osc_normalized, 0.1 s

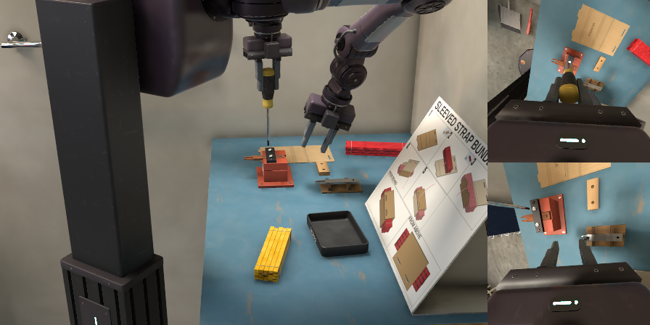R 463 -132 118, -1 38 -92, 53 -78 -33, 40. L 473 6 245, 0 0 -100, 75 -66 0, 29. Base. Camera -843 -795 707, 76 51 -40, 55 -84 -2

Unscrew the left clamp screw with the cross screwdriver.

[0.002, 0.001, -0.001, 0.000, 0.000, 0.000, 0.28, 0.003, -0.001, 0.000, 0.000, 0.000, 0.000, 1.00, 0.000, 0.000, 0.000]
